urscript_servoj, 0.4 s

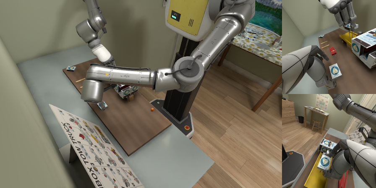R joints 67 59 -80 114 109 -46 -27, 502 -114 987, -27 2 -96, 6 100 1, 29, tips 13 18 134, 16 79 135, 7 48 68, -11 47 60. L joints 62 22 -61 63 101 -67 -45, 651 -9 913, -26 -1 -97, -2 100 -1, 50, tips 11 -6 134, 16 -98 136, 7 -47 80, -11 -44 71. Torso joints 844. Base. Camera 879 525 1535, -49 -51 -70, -77 64 7
servoj([1.1627, 1.0221, -1.3901, 1.9943, 1.9005, -0.8045, -0.4759]) # right
rq_move(184) # right
set_thumb([0.013, 0.018, 0.134]) # right
set_index([0.016, 0.079, 0.135]) # right
set_middle([0.007, 0.048, 0.068]) # right
set_ring([-0.011, 0.047, 0.060]) # right
servoj([1.0843, 0.3908, -1.0604, 1.1067, 1.7633, -1.1683, -0.7788]) # left
rq_move(131) # left
set_thumb([0.011, -0.006, 0.134]) # left
set_index([0.016, -0.098, 0.136]) # left
set_middle([0.007, -0.047, 0.080]) # left
set_ring([-0.011, -0.044, 0.071]) # left
set_torso([0.844])
set_base([0.000, 0.000, 0.0000])

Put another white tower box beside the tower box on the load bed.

servoj([1.1260, 0.9962, -1.4026, 1.9634, 1.8716, -0.7876, -0.4978]) # right
rq_move(222) # right
set_thumb([0.012, 0.037, 0.131]) # right
set_index([0.018, 0.062, 0.132]) # right
servoj([1.0842, 0.3905, -1.0603, 1.1057, 1.7634, -1.1685, -0.7794]) # left
rq_move(157) # left
set_thumb([0.013, -0.013, 0.134]) # left
set_index([0.016, -0.090, 0.136]) # left
set_middle([0.007, -0.047, 0.079]) # left
set_base([0.000, 0.000, -0.0003])
